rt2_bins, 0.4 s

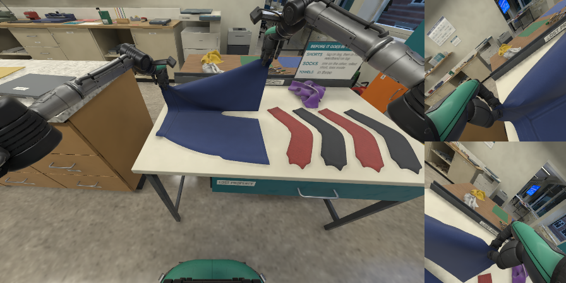R 786 -204 1046, 25 -1 -97, 97 -4 25, 0, tips 17 34 125, 21 49 125, 8 49 125, -12 47 122, -28 49 109. L 803 212 934, 27 -1 -96, -96 3 -27, 1, tips 16 -34 125, 22 -50 126, 6 -50 126, -13 -47 122, -28 -49 109. Base. Head 0 35. Camera 173 0 1232, 68 0 -73, 0 -100 0

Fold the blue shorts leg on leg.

0 112 129 127 128 124 128 255 128 128 128 128 128 128 128 128 128 128 128 128 128 128 128 120 128 127 128 124 128 255 128 128 128 128 128 128 128 128 128 128 128 128 128 128 128 128 128 128 128 128
